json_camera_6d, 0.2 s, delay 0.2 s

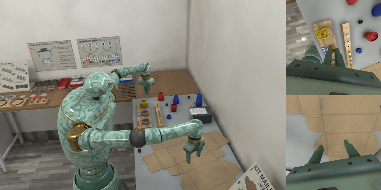R 272 339 1262, 6 87 49, 81 -33 48, 66. L 32 -20 1804, 7 87 49, 92 14 -38, 11. Base. Camera 1045, -6 -87 -49
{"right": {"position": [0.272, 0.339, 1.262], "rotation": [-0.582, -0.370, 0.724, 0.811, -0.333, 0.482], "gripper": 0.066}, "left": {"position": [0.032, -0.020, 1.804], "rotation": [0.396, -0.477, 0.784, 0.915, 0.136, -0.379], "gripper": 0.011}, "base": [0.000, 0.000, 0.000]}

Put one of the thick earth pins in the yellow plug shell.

{"right": {"position": [0.273, 0.339, 1.262], "rotation": [-0.582, -0.370, 0.724, 0.811, -0.334, 0.481], "gripper": 0.066}, "left": {"position": [-0.010, -0.010, 1.849], "rotation": [0.642, -0.418, 0.642, 0.764, 0.278, -0.583], "gripper": 0.000}, "base": [0.000, 0.000, 0.000]}
